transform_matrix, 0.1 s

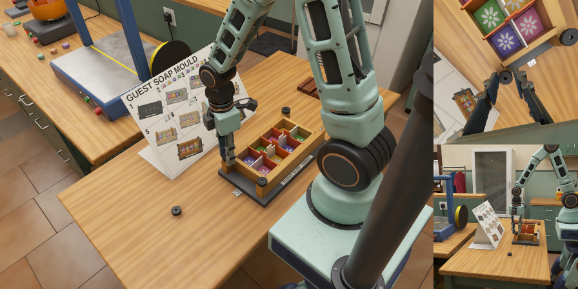R 375 16 95, 0 0 -100, -95 32 1, 33. Base. Camera -111 434 774, 56 -44 -70, -69 -72 -10
matrix: -0.322 -0.947 -0.005 0.375 -0.947 0.322 0.005 0.016 -0.003 0.006 -1.000 0.095; gripper: 0.033
base: 0.000 0.000 0.000

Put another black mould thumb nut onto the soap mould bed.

matrix: 0.099 -0.995 -0.012 0.376 -0.995 -0.099 0.003 0.017 -0.004 0.011 -1.000 0.095; gripper: 0.043
